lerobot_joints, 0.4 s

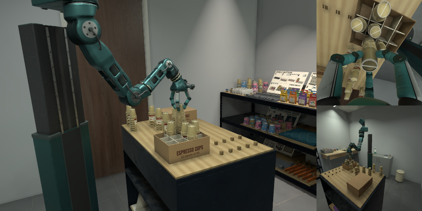R joints -67 28 98 -17 -89 -158, 300 434 250, 0 0 -100, -77 -64 0, 37, tips 0 -26 152, 23 13 152, -24 14 152. Torso joints 826. Base. Camera 725 -701 534, -43 88 -22, 90 43 -5
{"j1.pos": -66.9, "j2.pos": 27.9, "j3.pos": 98.0, "j4.pos": -17.1, "j5.pos": -89.4, "j6.pos": -158.3, "grip.pos": 25, "thumb_x.pos": 0.0, "thumb_y.pos": -25.9, "thumb_z.pos": 151.9, "index_x.pos": 23.1, "index_y.pos": 13.4, "index_z.pos": 152.0, "middle_x.pos": -23.8, "middle_y.pos": 13.8, "middle_z.pos": 152.0, "t1.pos": 826.3, "forward.pos": 0.0, "left.pos": 0.0, "turn_left.pos": 0.0}

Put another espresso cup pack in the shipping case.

{"j1.pos": -67.2, "j2.pos": 27.3, "j3.pos": 97.1, "j4.pos": -17.3, "j5.pos": -88.0, "j6.pos": -157.6, "grip.pos": 15, "thumb_x.pos": 0.0, "thumb_y.pos": -14.3, "thumb_z.pos": 147.2, "index_x.pos": 6.2, "index_y.pos": 5.4, "index_z.pos": 144.1, "middle_x.pos": -6.8, "middle_y.pos": 4.7, "middle_z.pos": 144.0, "t1.pos": 826.3, "forward.pos": 0.0, "left.pos": 0.0, "turn_left.pos": 0.0}
